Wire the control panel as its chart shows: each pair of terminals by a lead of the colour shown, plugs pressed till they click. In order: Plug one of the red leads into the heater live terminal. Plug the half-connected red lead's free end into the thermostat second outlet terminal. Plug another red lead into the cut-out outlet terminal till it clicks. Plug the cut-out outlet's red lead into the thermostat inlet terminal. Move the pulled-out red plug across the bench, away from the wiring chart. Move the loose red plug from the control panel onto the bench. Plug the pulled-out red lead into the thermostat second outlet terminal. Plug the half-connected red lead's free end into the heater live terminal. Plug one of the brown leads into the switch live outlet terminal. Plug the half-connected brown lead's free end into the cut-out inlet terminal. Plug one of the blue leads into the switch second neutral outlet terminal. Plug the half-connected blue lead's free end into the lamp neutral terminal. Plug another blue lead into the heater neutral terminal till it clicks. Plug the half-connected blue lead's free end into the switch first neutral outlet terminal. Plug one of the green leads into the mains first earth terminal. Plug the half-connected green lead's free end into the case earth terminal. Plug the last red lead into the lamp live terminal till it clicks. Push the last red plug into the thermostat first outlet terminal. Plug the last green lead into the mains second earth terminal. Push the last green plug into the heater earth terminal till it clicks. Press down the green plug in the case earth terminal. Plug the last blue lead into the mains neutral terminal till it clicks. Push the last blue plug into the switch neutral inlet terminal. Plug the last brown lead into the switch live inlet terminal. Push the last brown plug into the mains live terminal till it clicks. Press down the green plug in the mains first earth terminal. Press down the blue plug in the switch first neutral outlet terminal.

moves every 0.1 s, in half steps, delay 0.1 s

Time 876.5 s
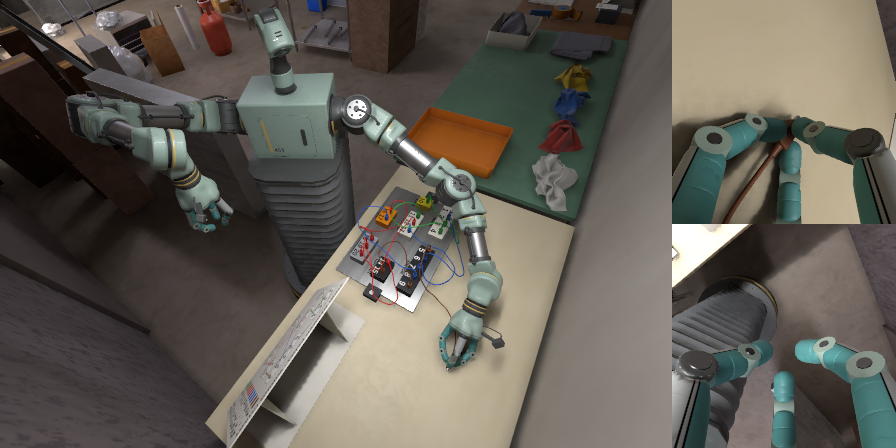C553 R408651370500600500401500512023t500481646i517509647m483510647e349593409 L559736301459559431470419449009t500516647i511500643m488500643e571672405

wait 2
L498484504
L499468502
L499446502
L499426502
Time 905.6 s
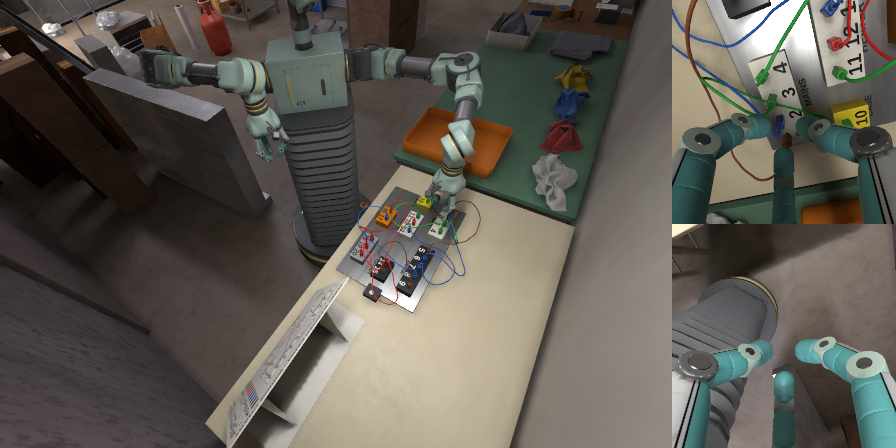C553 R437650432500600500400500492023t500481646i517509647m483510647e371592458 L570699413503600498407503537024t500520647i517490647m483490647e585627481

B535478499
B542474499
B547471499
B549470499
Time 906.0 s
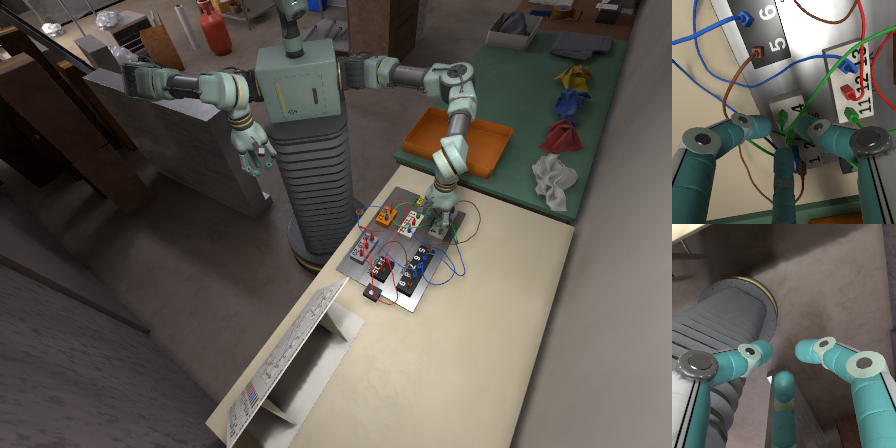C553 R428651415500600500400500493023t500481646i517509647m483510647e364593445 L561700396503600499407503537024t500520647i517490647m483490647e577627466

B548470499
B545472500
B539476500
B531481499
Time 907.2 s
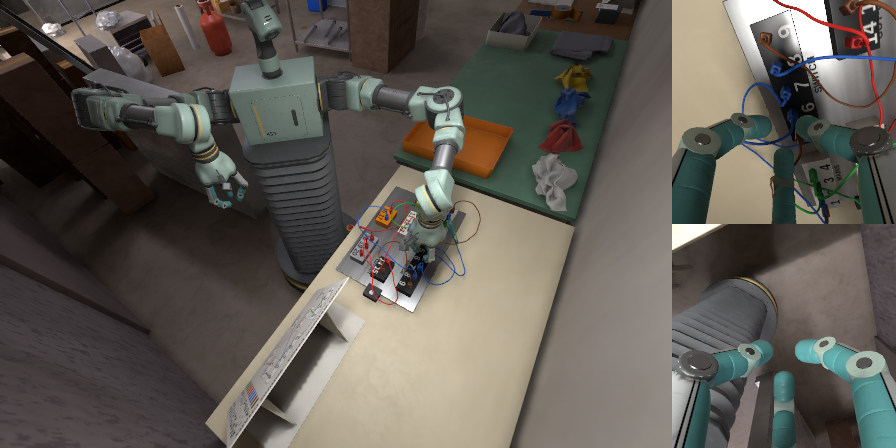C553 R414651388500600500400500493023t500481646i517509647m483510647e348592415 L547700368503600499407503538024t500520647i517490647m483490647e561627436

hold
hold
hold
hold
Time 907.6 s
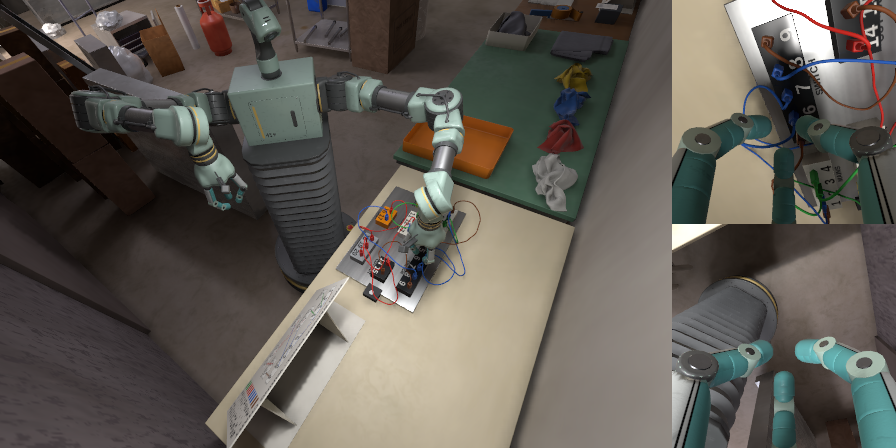C553 R414651388500600500400500493023t500481646i517509647m483510647e348592415 L546700368503600499407503538024t500520647i517490647m483490647e561627436

hold
hold
hold
L498504503500516500500t500498499i497502499m503502499
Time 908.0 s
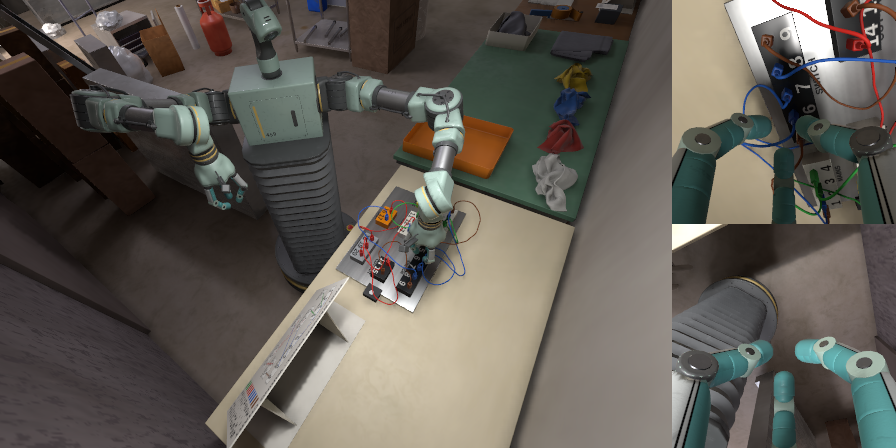C553 R414651388500600500400500493023t500481646i517509647m483510647e348592415 L547700368503600499407503538024t500520647i517490647m483490647e561627436

L498510506500532500500t500494498i493504497m507504497
L498516506500546500500t500497499i497502498m503502498
L498520506498552499500t500495498i494504497m506504497
L498520503498552499500t500502501i503499502m497498502
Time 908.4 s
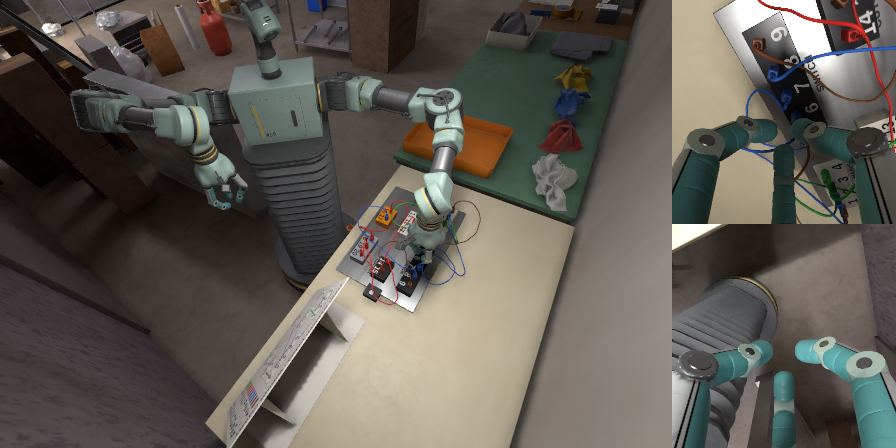C553 R414651388500600500400500493023t500481646i517509647m483510647e348592415 L546702369503600499417503555013t500515645i512493644m487493644e562628437

L498522503498550499500i503498502m497498502
L498530503500536500500
L498538503
L498550503
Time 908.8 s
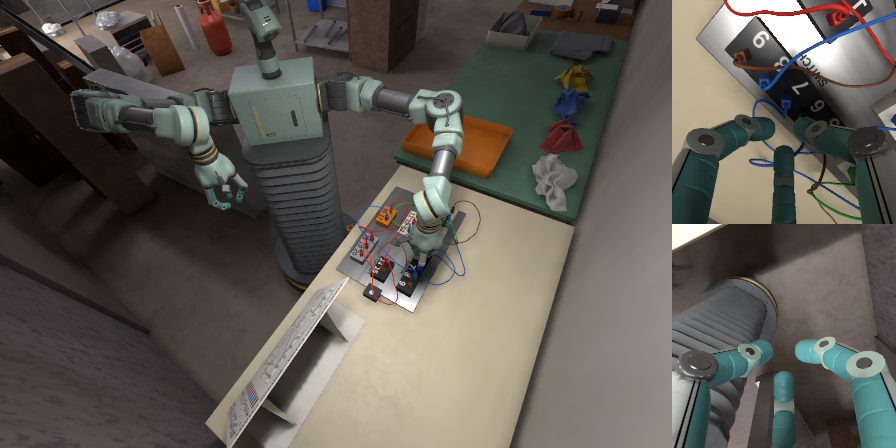C553 R414651388500600500400500493023t500481646i517509647m483510647e348592415 L546706369503600498430504572019t500517646i515491646m485491646e562629437

L498554503
L498552503
L498544503
L498528503
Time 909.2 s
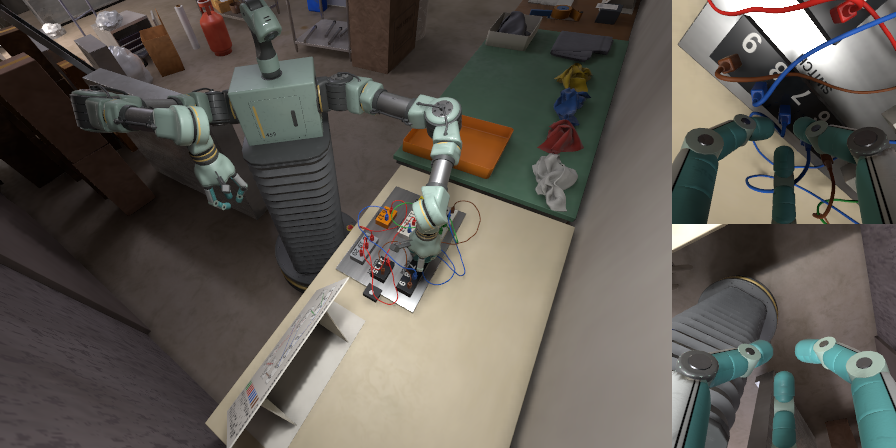C553 R414651388500600500400500493023t500481646i517509647m483510647e348592415 L546715369502600498432503573019t500517646i515491646m485491646e562634436

hold
hold
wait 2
L496498502t500496500i496502500m504502500
L494500501
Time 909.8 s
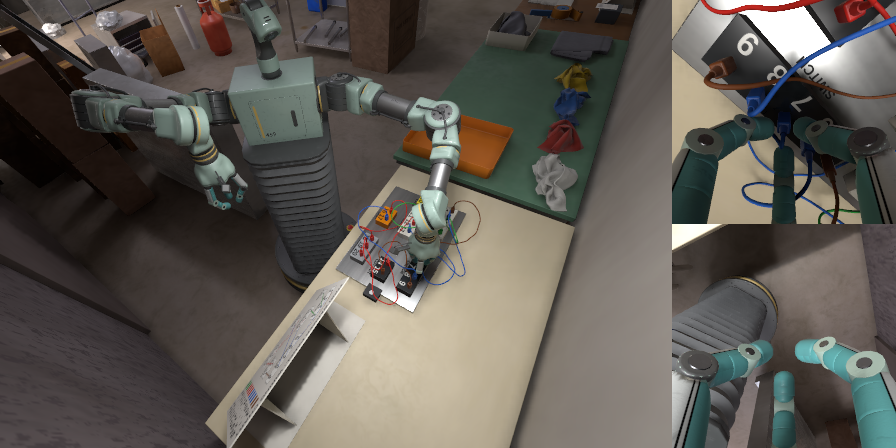C553 R414651388500600500400500493023t500481646i517509647m483510647e348592415 L546718369502600498432503573019t500517646i515491646m485491646e562636435

Lt500496500i496502500m504502500
L494498501t500499500i500501500m501501500
Lt500493497i491505495m510506495
Lt500498500i498501500m503502500
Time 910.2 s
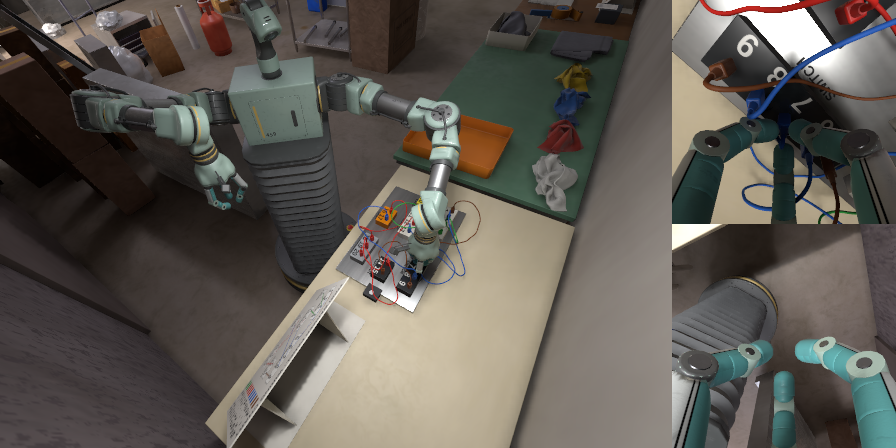C553 R414651388500600500400500493023t500481646i517509647m483510647e348592415 L546718369503600498431503573012t500513646i512493646m487492647e561636435

L499496502t500494497i492505496m510506495
L502498504t500488494i484509490m518510489
Lt500485491i480511486m522513484
L502500504t500491496i488507493m513508492
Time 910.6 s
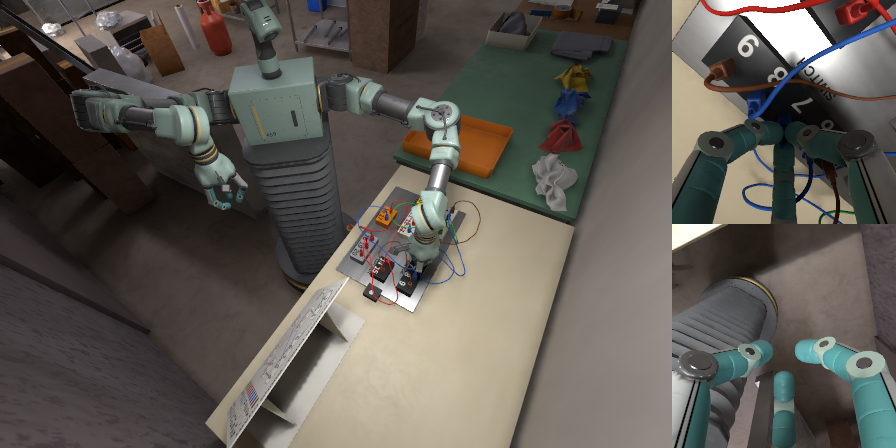C553 R414651388500600500400500493023t500481646i517509647m483510647e348592415 L546718369502600498432503573002t500509645i508496645m493495645e562636435

Lt500492496i489506493m510507493
Lt500493496i490506494m509506494
Lt500492496i489506493m510507493
Lt500491496i488507493m511507493
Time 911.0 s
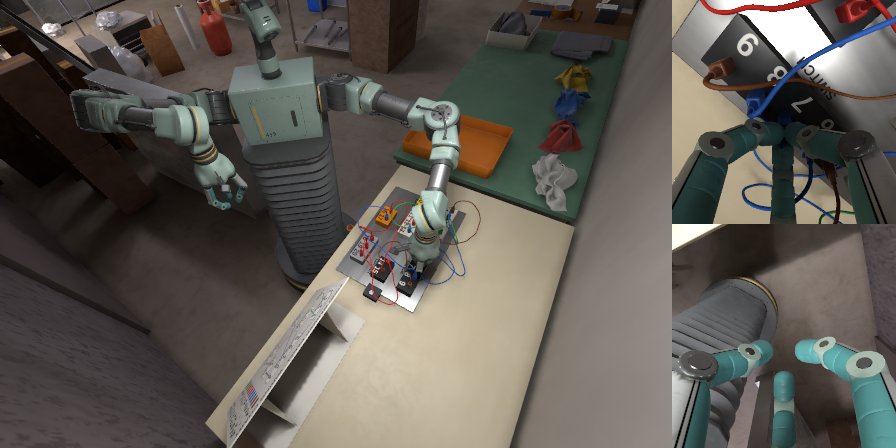C553 R414651388500600500400500493023t500481646i517509647m483510647e348592415 L546718369502600498432503573002t500509645i508496645m493495645e562636435

Lt500490495i487507492m512508492
hold
L500498503t500491496i488507493m511507493
L503498502t500492496m510507493
L505500504i489506494m510507494
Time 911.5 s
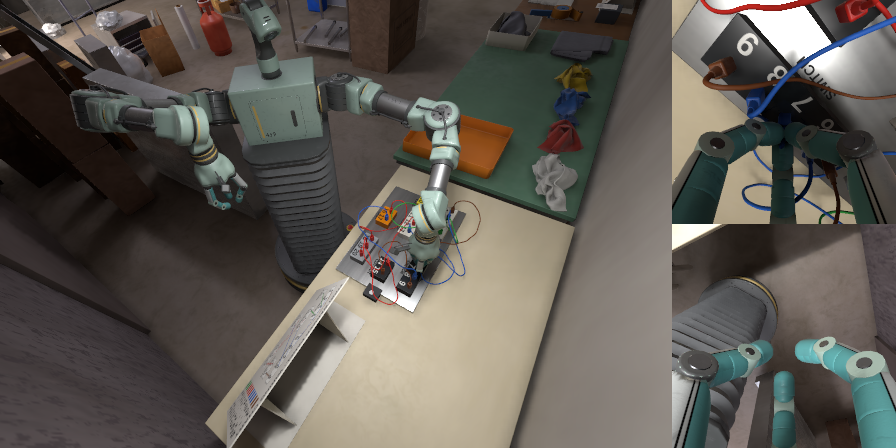C553 R414651388500600500400500493023t500481646i517509647m483510647e348592415 L546718369502600498432503573001t500509645i508496645m494495645e562636435

L503506502m509507494
L503510502t500493496i490506494m509506494
L500516503t500493497m508506495
L500522503t500494497i491505495
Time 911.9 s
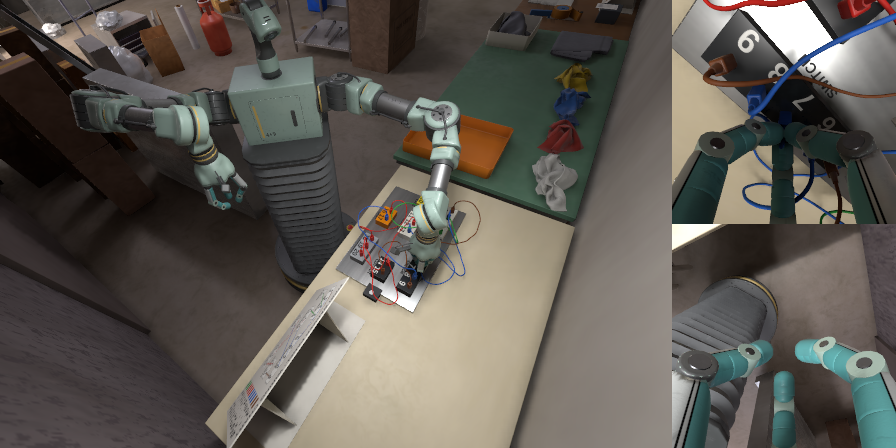C553 R414651388500600500400500493023t500481646i517509647m483510647e348592415 L547719369502600497431504573002t500509645i508496645m493495645e562636435

L499526504t500493497i490506495
L499528504
L500528503t500492497i489506494m510507494
L502522504t500492496
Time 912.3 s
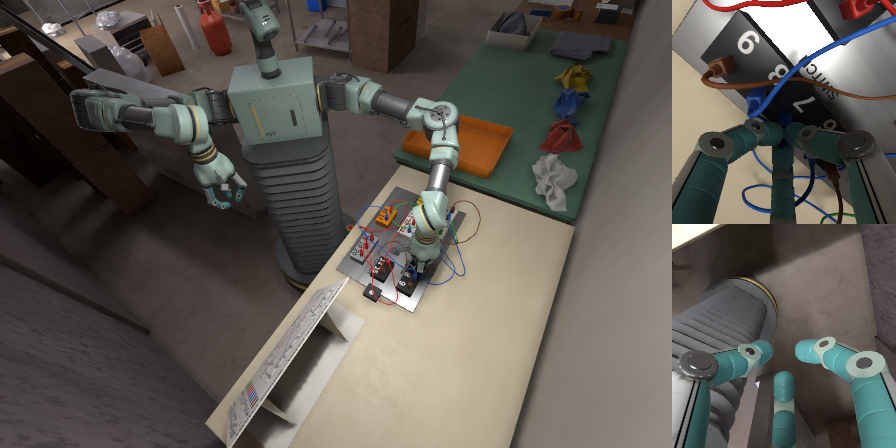C553 R413650389500600500400500493023t500481646i517509647m483510647e348593415 L547719369502600497431504573001t500509645i508496644m493495645e562637435

L502512504i489507494m510507493
L502504504
L502498504t500491496i488507493m511507493
L501496506t500490495i487507492m512508492
Lt500489495
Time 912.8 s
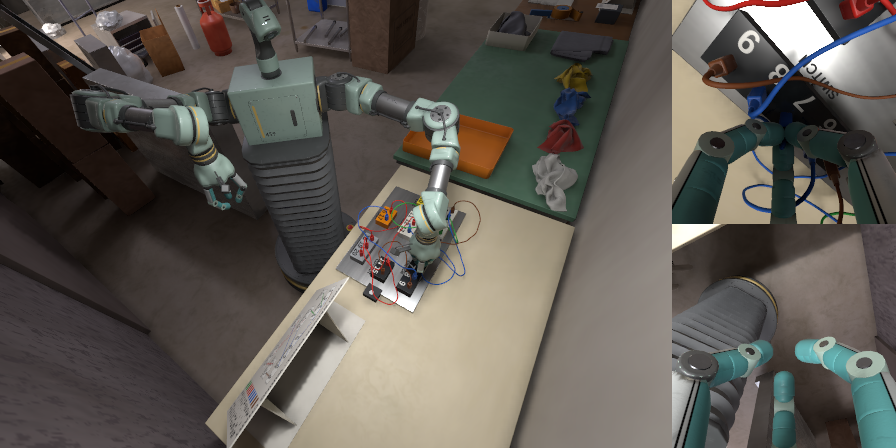C553 R414651388500600500400500493023t500481646i517509647m483510647e348593415 L547719368502600497431503573001t500509645i507496644m493495644e561637435

L499498504
hold
hold
Lt500492496i489506494m510507494
Lt500499499i497502498m502502498
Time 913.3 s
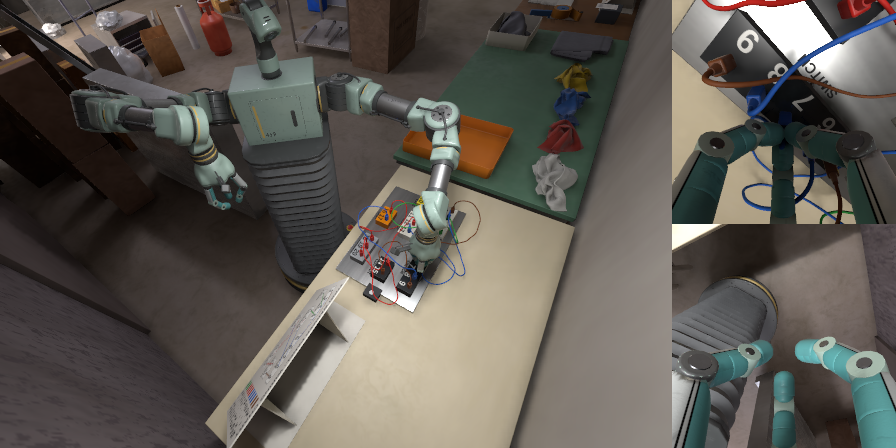C553 R414651388500600500400500493023t500481646i517509647m483510647e348592415 L547719369502600498432503573001t500509645i508496645m493495645e562637435

Lt500507501i505497501m494498501
Lt500509501i508495502m491496502
Lt500509501i509494502m491495501
Lt500505501i506496502m494497501
Lt500501501i502499501m498499501
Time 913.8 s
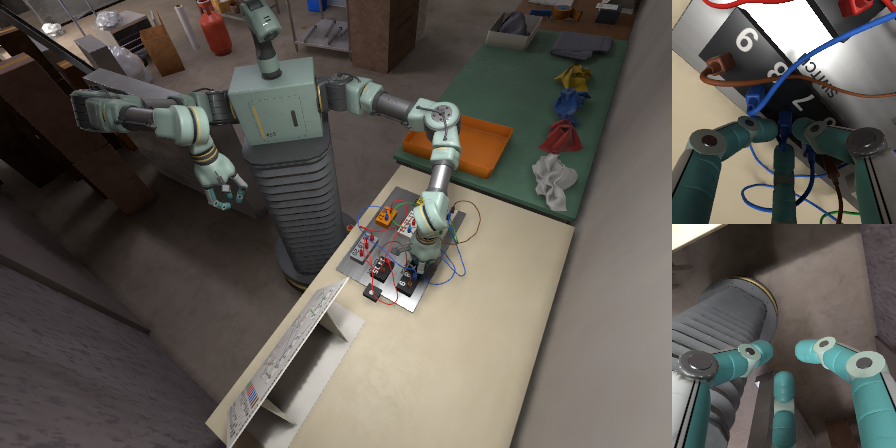C553 R414651388500600500400500493023t500481646i517509647m483510647e348592415 L547719369502600498431503573020t500519646i515491646m485491646e562637435

Lt500499500
Lm501500500
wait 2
L499494502
L499490502
L498488503
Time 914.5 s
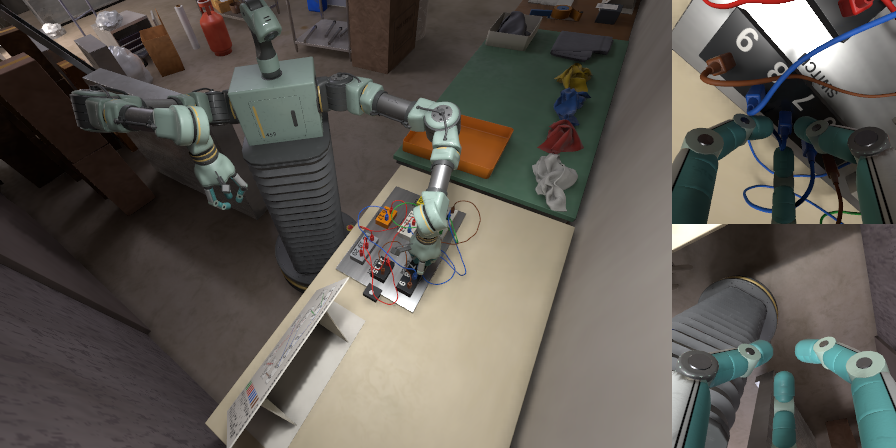C553 R414651388500600500400500493023t500481646i517509647m483510647e348592415 L547719369502600498432503573021t500518646i516491647m484491647e562637435

L498488503
L498490503
hold
hold
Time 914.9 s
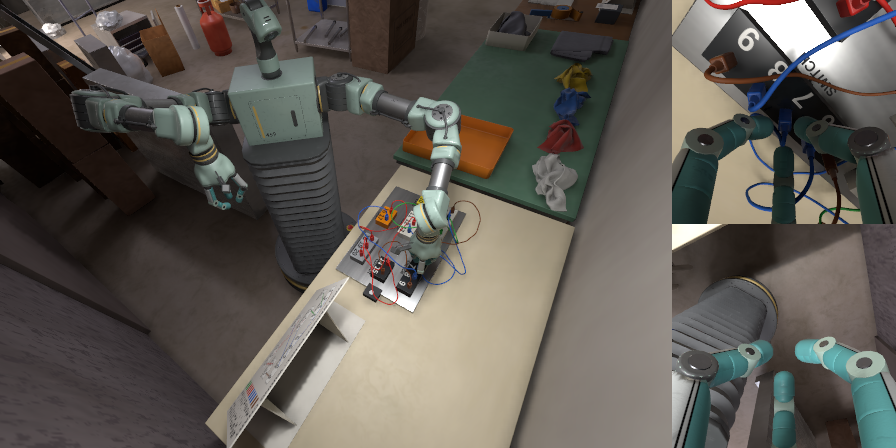C553 R414651388500600500400500493023t500481646i517509647m483510647e348592415 L547718369502600498432503573021t500518646i516491647m484491647e562636436

hold
L498488503
L498480503
L498466503
L498456503
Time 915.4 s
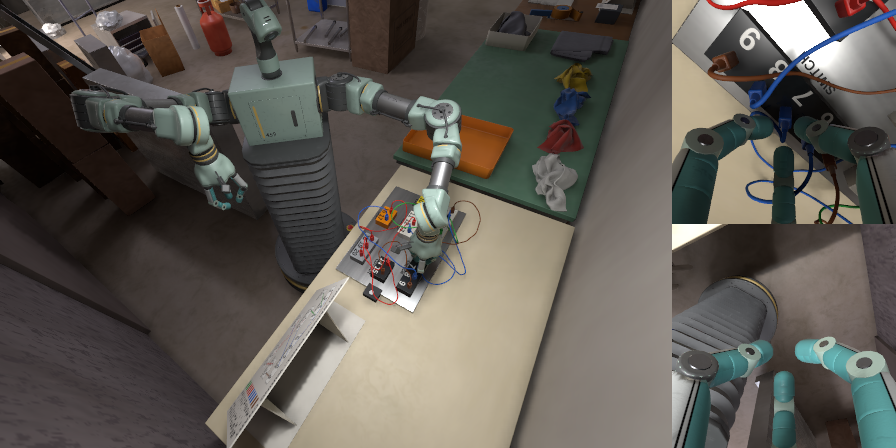C553 R414651388500600500400500493023t500481646i517509647m483510647e348592415 L547716369502600498431503573021t500518646i516491647m484491647e562635436

L497440500
L497428500
L497418500
L498414503
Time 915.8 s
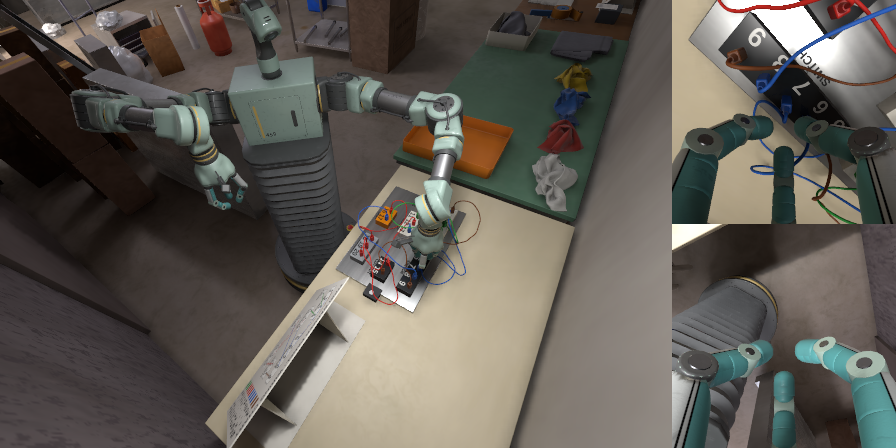C553 R414651388500600500400500493023t500481646i517509647m483510647e348592415 L547707369502600498432504573021t500518646i516491647m484491647e562631437

L498418503
L498430503
L498454503
hold
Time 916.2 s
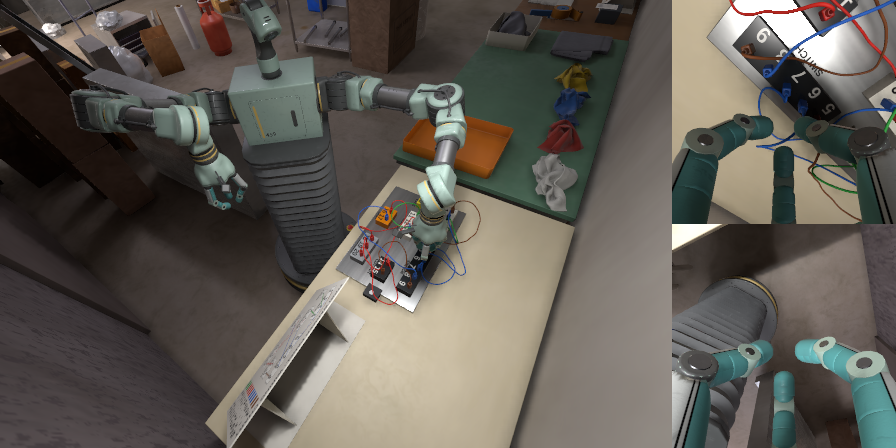C553 R414651388500600500400500493023t500481646i517509647m483510647e348592415 L547695369502600497432504573021t500518646i516491647m484491647e562624439

hold
hold
hold
L489482509t500508500i507496500m493496500
L477464515t500517500i514492500m485492500
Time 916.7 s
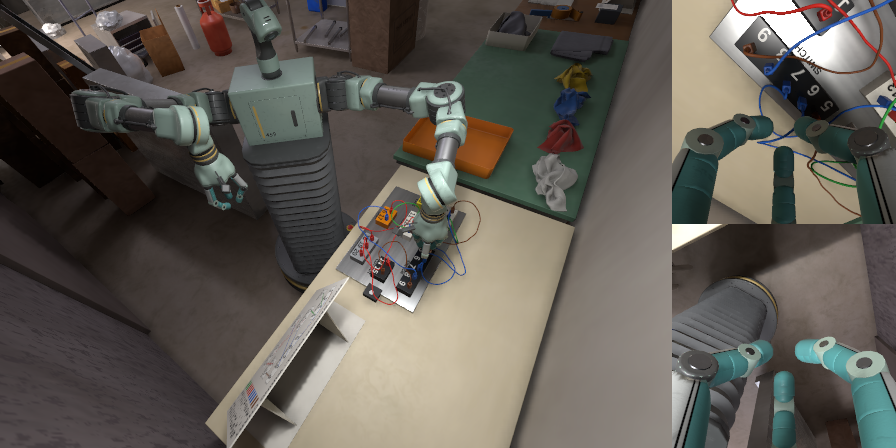C553 R414651388500600500400500493023t500481646i517509647m483510647e348592415 L547694369502600498432503573023t500520647i517490647m483490647e562624439

L461442526t500523500i520488500m479488500
L451426534m484491500
L447420536
L450424535t500503500
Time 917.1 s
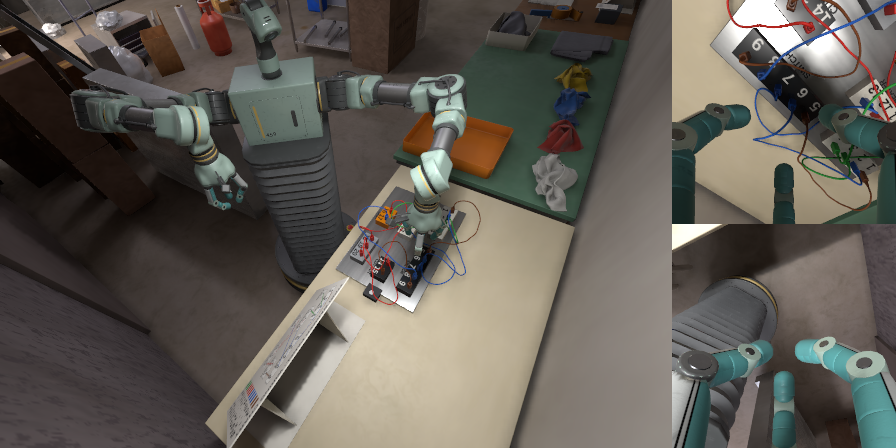C553 R414651388500600500400500493023t500481646i517509647m483510647e348592415 L542686372503600497431504573065t500541647i535480647m465480647e563620441

L456438530
L466452523
L479470515
L489482509
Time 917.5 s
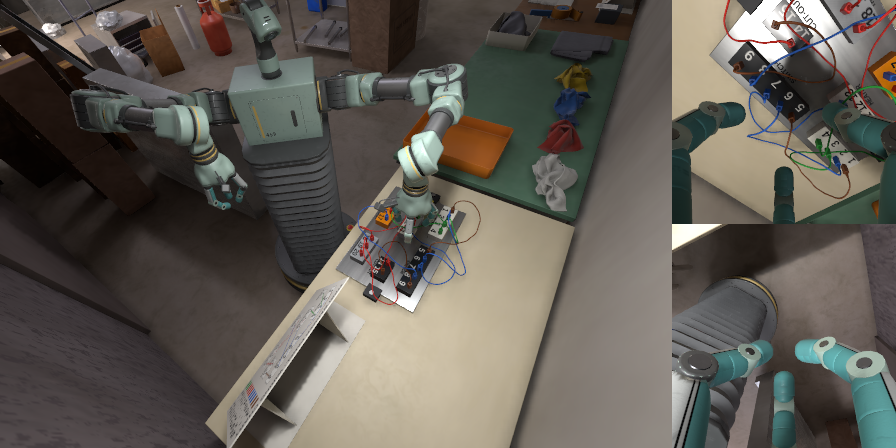C553 R414651388500600500400500493023t500481646i517509647m483510647e348592415 L536677377503600497432504573069t500543647i537478647m463479647e563615443

hold
hold
hold
hold
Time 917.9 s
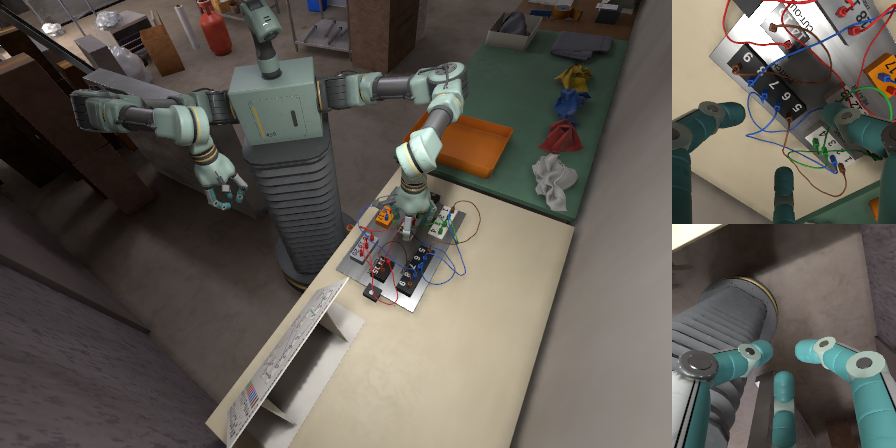C553 R414651388500600500400500493023t500481646i517509647m483510647e348592415 L535675377503600498431503573070t500543647i537478647m463479647e563613443

hold
hold
hold
hold
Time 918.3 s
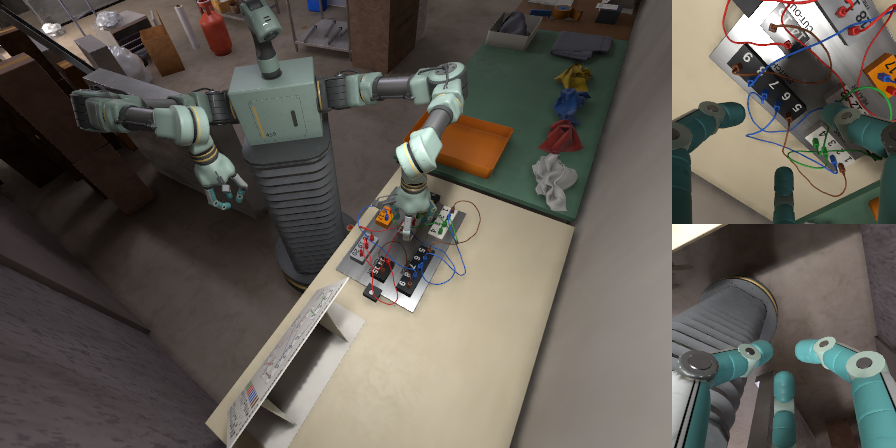C553 R414651388500600500400500493023t500481646i517509647m483510647e348592415 L535675377503600498431503573070t500543647i537478647m463479647e563613443

hold
hold
hold
hold
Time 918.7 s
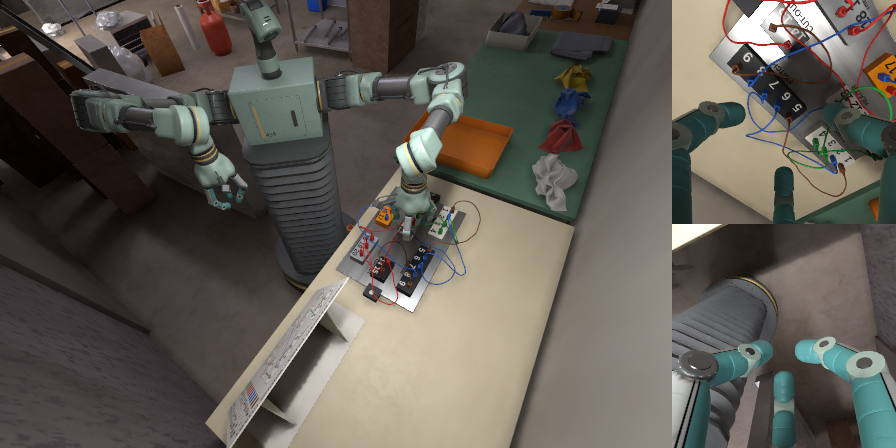C553 R414651388500600500400500493023t500481646i517509647m483510647e348592415 L535675377503600498431503573070t500543647i537478647m463479647e563613443

done
